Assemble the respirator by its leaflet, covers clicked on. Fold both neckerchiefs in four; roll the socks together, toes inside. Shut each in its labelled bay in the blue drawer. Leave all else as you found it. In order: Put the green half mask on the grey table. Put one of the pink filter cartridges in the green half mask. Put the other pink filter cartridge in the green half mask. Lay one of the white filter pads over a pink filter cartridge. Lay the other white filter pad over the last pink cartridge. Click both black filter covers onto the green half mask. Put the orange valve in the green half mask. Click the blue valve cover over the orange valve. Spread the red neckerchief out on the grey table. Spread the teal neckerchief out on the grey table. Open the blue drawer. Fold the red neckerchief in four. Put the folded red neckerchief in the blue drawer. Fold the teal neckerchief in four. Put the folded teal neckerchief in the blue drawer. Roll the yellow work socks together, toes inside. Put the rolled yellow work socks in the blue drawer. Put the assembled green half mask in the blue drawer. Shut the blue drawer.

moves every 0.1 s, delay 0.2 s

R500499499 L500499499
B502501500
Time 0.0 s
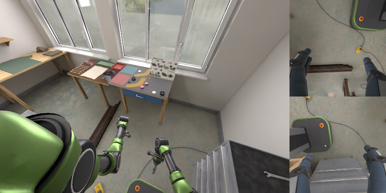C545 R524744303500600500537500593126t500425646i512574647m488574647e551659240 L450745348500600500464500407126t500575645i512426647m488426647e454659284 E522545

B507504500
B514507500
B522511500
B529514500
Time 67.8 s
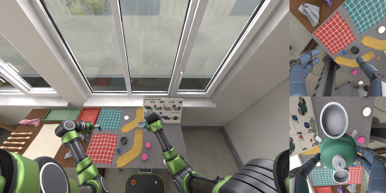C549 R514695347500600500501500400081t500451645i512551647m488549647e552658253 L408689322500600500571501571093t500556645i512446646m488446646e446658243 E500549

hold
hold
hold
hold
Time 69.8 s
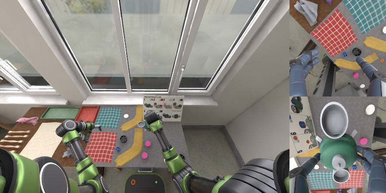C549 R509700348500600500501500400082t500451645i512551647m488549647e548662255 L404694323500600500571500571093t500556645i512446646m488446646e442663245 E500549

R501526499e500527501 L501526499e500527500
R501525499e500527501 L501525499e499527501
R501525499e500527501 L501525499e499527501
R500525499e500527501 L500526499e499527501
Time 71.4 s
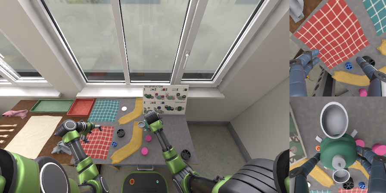C549 R515702346500600500501500400082t500451645i512551647m488549647e553666253 L409697321500600500570500571093t500556645i512446646m488446646e447667243 E500549

hold
L501500499
hold
hold
R508501499500503500500
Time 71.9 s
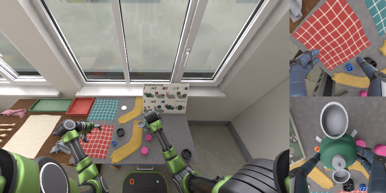C549 R510694352500600500500500400082t500451645i512551647m488549647e548657258 L405689327500600500571500570093t500556645i512446646m488446646e442658249 E500549

R516501498500506500500
R526502497500509500500
R533502496500511500500
R538504495500513500500
R540503495500515500500
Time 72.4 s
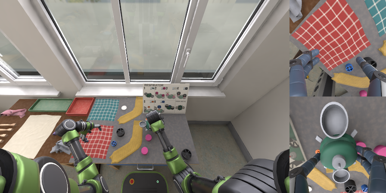C549 R518695351500600500491500400082t500451645i512551647m488549647e550658256 L405689327500600500571500570093t500556645i512446646m488446646e442658249 E500549

R541504495500515500500
R541505496500515499500
R541508496500513499500
R540513496500511499500
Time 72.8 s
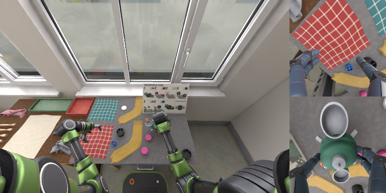C549 R531696350499600500474500403082t500451645i512551647m488549647e553658252 L405689327500600500571500570093t500556645i512446646m488446646e442658249 E500549

R535517496
R529519496
R522518496500501500500
R516515497
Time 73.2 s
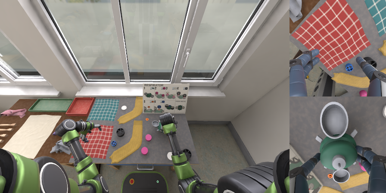C549 R542701349500600500465500406082t500451645i512551647m488549647e554658248 L405689327500600500571500570093t500556645i512446646m488446646e442658249 E500549

R510509498
hold
hold
hold
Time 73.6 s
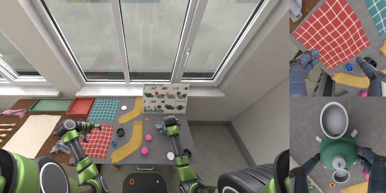C549 R547706348500600500464500407082t500451645i512551647m488549647e554658247 L405689327500600500571500570093t500556645i512446646m488446646e442658249 E500549

hold
E500506
E500522
E500536
E500535
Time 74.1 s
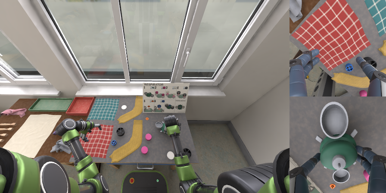C549 R547706348500600500464500407082t500451645i512551647m488549647e554658247 L405689327500600500571500570093t500556645i512446646m488446646e442658249 E500550

hold
hold
hold
hold
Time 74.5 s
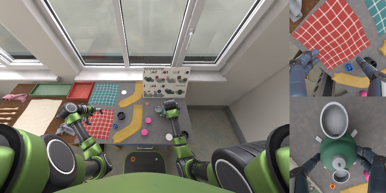C557 R546704347500600500465500406082t500451645i512551647m488549647e553656246 L403687326500600500571500570093t500556645i512446646m488446646e440656248 E500557

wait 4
R500501499
R500502499
R500503499
R500504499
R500504500
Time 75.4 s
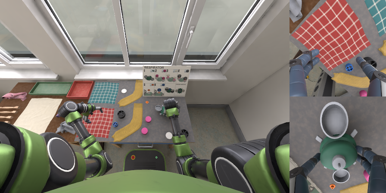C557 R545705348500600500465500406082t500451645i512551647m488549647e553656246 L403687327500600500571500570093t500556645i512446646m488446646e440656249 E500557

R501505500
R501505499
R501505499
R500505499
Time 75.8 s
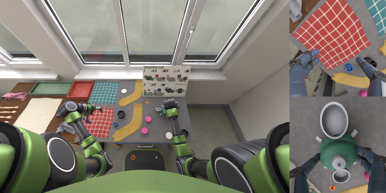C557 R546707348500600500465500406082t500451645i512551647m488549647e553656246 L403687327500600500571500570093t500556645i512446646m488446646e440656249 E500557

R500505499
R500505499
R500505499
R500505499
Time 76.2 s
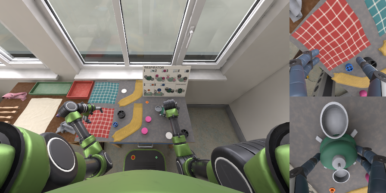C557 R545708348500600500465500406082t500451645i512551647m488549647e553656246 L403687327500600500571500570093t500556645i512446646m488446646e440656249 E500557

R500505499
R501505499
R501505499
R500505499
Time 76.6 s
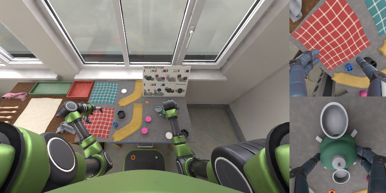C557 R545711348500600500465500406082t500451645i512551647m488549647e553656246 L403687327500600500571500570093t500556645i512446646m488446646e440656249 E500557

R500499499
hold
hold
hold
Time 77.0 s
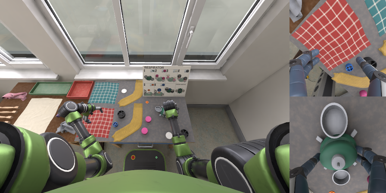C557 R545711348500600499465499406082t500451645i512551647m488549646e553656246 L403687327500600500571500570093t500556645i512446646m488446646e441656249 E500557

hold
hold
Rt500505500i500495500m500497500
Rt500501500i500499500m500499500
Rt500499500i500501500m500501500
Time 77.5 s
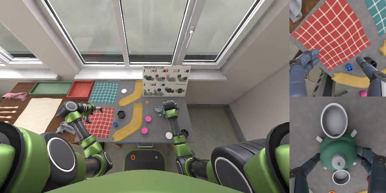C557 R545711348500600500465500406083t500451645i512551646m488549646e553656246 L403687327500600500571500570093t500556645i512446646m488446646e440656249 E500557

Rt500498500i500502500m500502500
Rt500497500i500503500m500504500
Rt500494500i500505500m500506500
Rt500486500i500513500m500513500
Rt500481500i500518500m500518500
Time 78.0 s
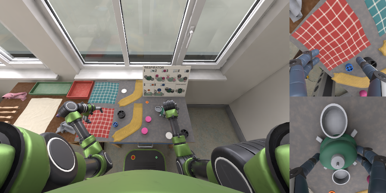C557 R545711348500600500465500406088t500448645i512554646m488552646e553656246 L403687327500600500571500570093t500556645i512446646m488446646e440656249 E500557

Ri500513500
hold
Rt500498500
hold
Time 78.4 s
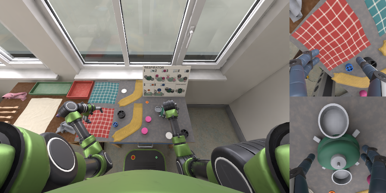C557 R545711348500600500465500406125t500429645i512571647m488570646e553656246 L403687327500600500571500570093t500556645i512446646m488446646e440656249 E500557

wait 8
R500490499t500507500i500494500m500493500
R500480499t500513500i500488500m500487500
R500469499t500512500i500488500m500488500
R500463499500502500500t500512500i500489500m500488500
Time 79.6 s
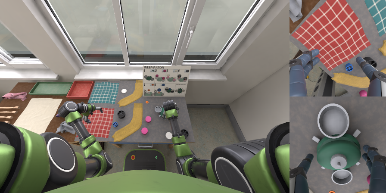C557 R545709348500600500465500406118t500432645i512568647m488567647e553656246 L403687327500600500571500570093t500556645i512446646m488446646e440656249 E500557

R499463498500506500500t500511500i500489500m500489500
R497469498500511500500t500503500i500498500m500497500
R496479497500515500500t500508500i500495500m500494500
R494487497500516500500t500501500i500501500m500499500
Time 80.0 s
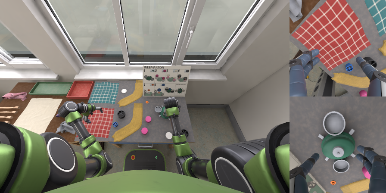C557 R545696347500600500459500409088t500447645i512553647m488552646e553656247 L403687327500600500571500570093t500556645i512446646m488446646e440656249 E500557

R494492496500517500500t500506500i500496500m500495500
R494494496500517500500t500500499m500499500
R494495496500518500500t500504500m500497500
R495495497500518500500t500498500m500501500
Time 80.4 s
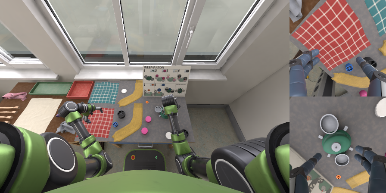C557 R543693347500600500444500417082t500451645i512551647m488549646e552656250 L403687327500600500571500570093t500556645i512446646m488446646e440656249 E500557

R495494497500518500500
R495494497500517500500t500498500m500501500
R494494496500517500500
R494495496500517500500
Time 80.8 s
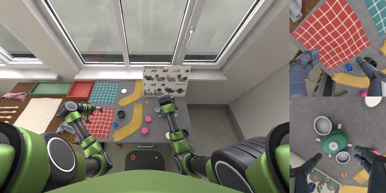C557 R541691346500600501428501431082t500450645i512550647m488549647e551656253 L403687327500600500571500570093t500556645i512446646m488446646e440656249 E500557

R494494496500517500500
R495495496499517500500
R495495496499518500500
R495495497500518500500
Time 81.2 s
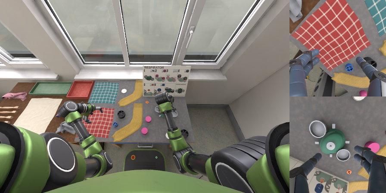C557 R539689345500600501416501446082t500450645i512550647m488549647e550656255 L403687327500600500571500570093t500556645i512446646m488446646e441656249 E500557

R495494497500518500500
R494494496500517500500
R495495496500516500500
R496495497500514500500
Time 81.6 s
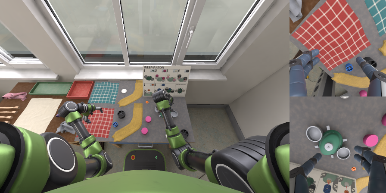C557 R537688344500600501406500465082t500450645i512550647m488549647e548655259 L403687327500600500571500570093t500556645i512446646m488446646e441656249 E500557

R497496497499511500500
R497497498499508500500
R498498499500505500500
hold
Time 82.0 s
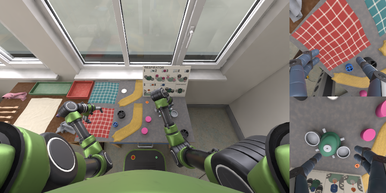C557 R536686343500600500402500481082t500450645i512550647m488549647e547655262 L403687327500600500571500570093t500556645i512446646m488446646e441656249 E500557

hold
hold
R497501497500497500500t500502500i500497500m500497500
R494502496500493500500t500504500i500498500
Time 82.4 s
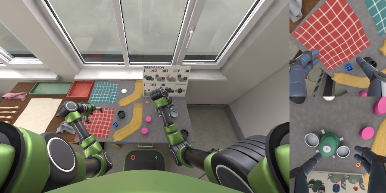C557 R535686343500600501401501484082t500450645i512550647m488549647e547655262 L403687326500600500571500570093t500556645i512446646m488446646e441656248 E500557

R489504494500489500500t500502500i500498500m500498500
R486505493500486500500t500504500i500497500m500497500
R483507492500484500500t500500501i500498500m500499500
R482508492500483501500t500499500i500499500
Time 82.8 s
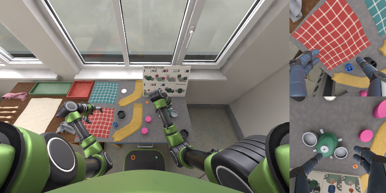C557 R532687341501600500404501473077t500453645i512547647m488546646e547655260 L403687326500600500571500570093t500556645i512446646m488446646e441656248 E500557

R481508491500483501500m500501500
R481507491500483501500
R481507491500482500500
R481507492500482500500
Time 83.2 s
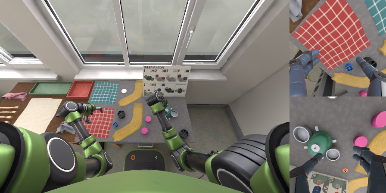C557 R526690339500600500411500455077t500452645i512546647m488546646e548656256 L403687327500600500571500570093t500556645i512446646m488446646e441656249 E500557

R481507492500482500500
R482508492500482501500
R482508491500482501500
R482508491500483501500
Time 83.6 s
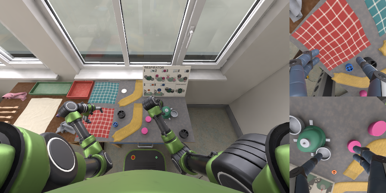C557 R518693336500600500424500435077t500452645i512546647m488546646e548656253 L403687327500600500571500570093t500556645i512446646m488446646e441656249 E500557

R481507491500482500500
R481507492500483500500
R483507492500484500500
R485506493500486501500
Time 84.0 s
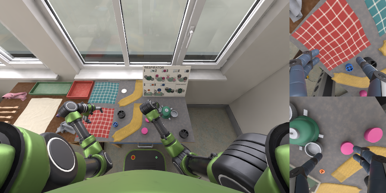C557 R512696334501600500437500422077t500452645i512546647m488546646e549656251 L403687327500600500571500570093t500556645i512446646m488446646e441656249 E500557

R488505494500488501500
R491503495500491501500
R495502497
R498500498500497500500
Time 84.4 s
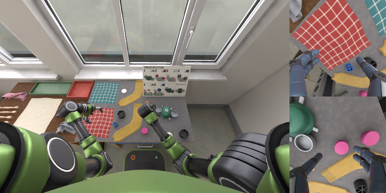C557 R508698332500600500450500414077t500452645i512546647m488546646e550656249 L403687327500600500571500570093t500556645i512446646m488446646e441656249 E500557

hold
hold
R500500499
hold
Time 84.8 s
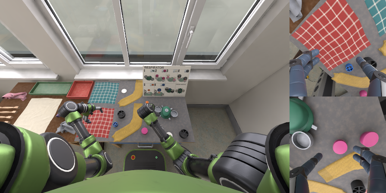C557 R507698332500600499452500412077t500452645i512546647m488546646e550656249 L403687327500600500571500570093t500556645i512446646m488446646e441656249 E500557

R500502499t500505500i500495500m500495500
R500505498
R499510497t500505500
R498514496501500501500t500504500i500497500m500497500
R497517496t500501500i500500499m500499500
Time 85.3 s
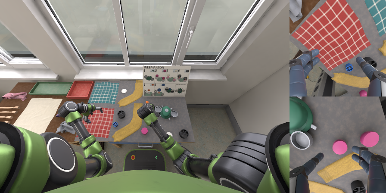C557 R507699331500600499452500412068t500457645i512542647m488542646e551656249 L403687327500600500571500570093t500556645i512446646m488446646e441656249 E500557

R498519497i500499500
R499519497
R500518498
R500515499
